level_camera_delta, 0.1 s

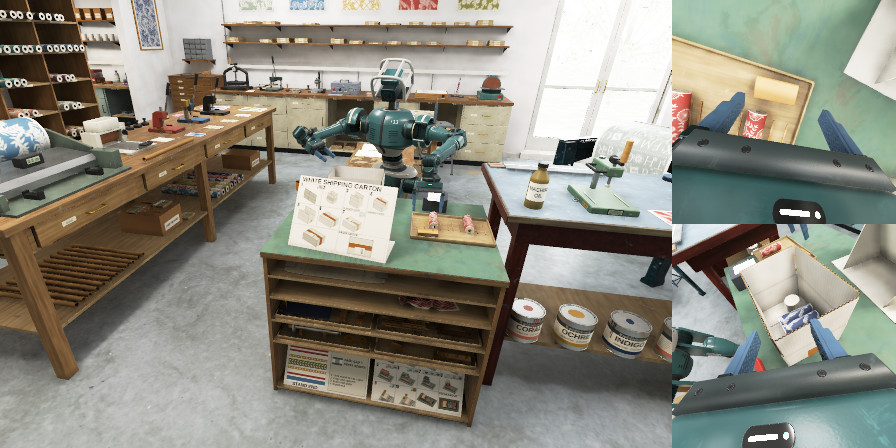R -31 547 1906, 75 50 -44, -51 1 -86, 70. L 407 661 1516, -4 94 -33, -99 0 14, 103. Base. Camera 786, 1 44 90, 100 -1 0

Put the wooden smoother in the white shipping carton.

R500500500 L511538489499499500500 B500500500
